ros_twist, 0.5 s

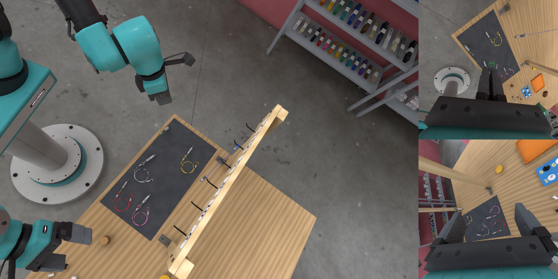R 595 -262 253, 77 4 -64, -40 -75 -53, 94. L 642 170 309, 36 -7 -93, 48 -84 25, 3. Camera 764 -145 897, 6 39 -92, 93 32 20

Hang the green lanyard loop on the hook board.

right_twist: {linear: {x: 0.000, y: 0.000, z: 0.000}, angular: {x: 0.00, y: 0.00, z: 0.00}}
right_gripper: {position: 0.094}
left_twist: {linear: {x: 0.082, y: -0.164, z: 0.100}, angular: {x: 0.23, y: -0.43, z: -0.49}}
left_gripper: {position: 0.000}
